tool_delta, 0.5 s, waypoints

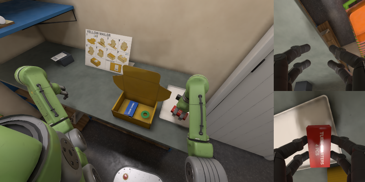R 250 587 329, 3 100 7, -63 7 -78, 38, tips 18 -27 146, 18 27 146, -18 27 146, -18 -26 146. L -462 539 399, -21 94 28, -81 0 -59, 36, tips 18 26 146, 18 -26 146, -18 -26 146, -18 26 147. Base. Head 14 50. Camera 1460, 0 77 64, 100 0 0

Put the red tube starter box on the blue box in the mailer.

R454577442520495473485t500516495i500475492m500475492r500525492 L500501499500500500501i500499500m500500500r500500500 B500500500 E499500
